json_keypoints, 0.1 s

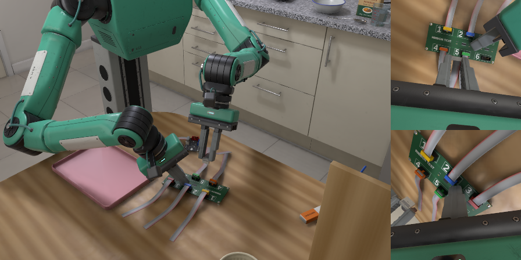R 608 -293 869, 21 46 -86, -33 -80 -51, 0. L 631 -233 928, 18 -40 -90, -92 -39 -2, 16. Camera 1171 -743 1502, -62 55 -56, 67 74 -2
{"right": {"points": [582.8, -347.9, 973.0, 611.6, -284.9, 874.5, 604.9, -300.8, 864.4]}, "left": {"points": [609.3, -185.4, 1035.9, 614.6, -240.3, 927.8, 647.7, -226.4, 928.4]}}

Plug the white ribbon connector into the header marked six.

{"right": {"points": [584.0, -346.3, 959.6, 611.2, -284.2, 860.0, 604.3, -300.4, 850.1]}, "left": {"points": [578.4, -202.0, 1028.1, 590.0, -257.5, 921.9, 608.7, -250.3, 922.0]}}
